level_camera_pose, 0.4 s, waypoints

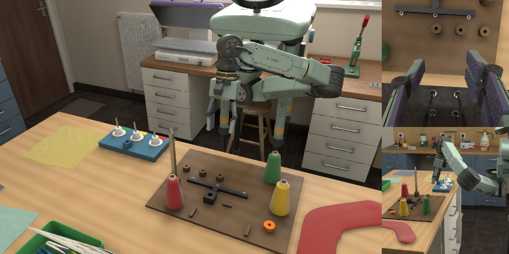R 78 510 818, -11 96 -26, -92 0 38, 56. Base. Camera 1576, -2 53 85, 100 3 0
R520627454489596474408500538056 B500500500

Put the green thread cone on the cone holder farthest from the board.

R555626436500595467400500500056
